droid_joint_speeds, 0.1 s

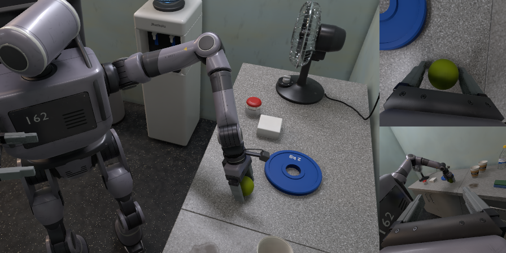R joints 34 34 -7 142 -86 66 3, 314 -74 281, 20 97 -15, 97 -22 -12, 94. L joints -47 122 20 95 -88 48 66, 484 478 24, 28 18 -94, 58 -81 2, 80. Torso joints 354. Camera 989 41 888, -66 32 -68, 44 90 0

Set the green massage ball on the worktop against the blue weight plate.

[-0.01, 0.00, 0.01, 0.01, 0.01, 0.00, 0.00, 0.00, 0.00, 0.01, 0.00, 0.01, -0.01, -0.01, 0.02, 0.41, 0.000]
